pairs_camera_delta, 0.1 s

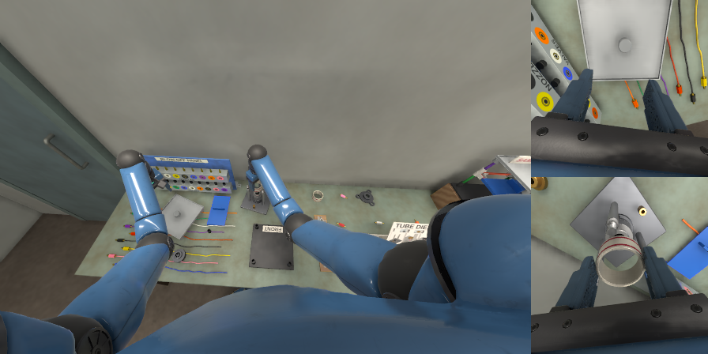R -40 36 878, -3 57 82, -74 54 -40, 57. L -464 75 790, 0 59 81, -60 65 -47, 63. Base. Camera 902, 0 -59 -81

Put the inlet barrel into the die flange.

R: position x=+0 y=+22 z=+31 rotation rx=+0.2 ry=-0.1 rz=+0.1 grip=-12 | base forward=+0 left=+0 turn_left=+0.0
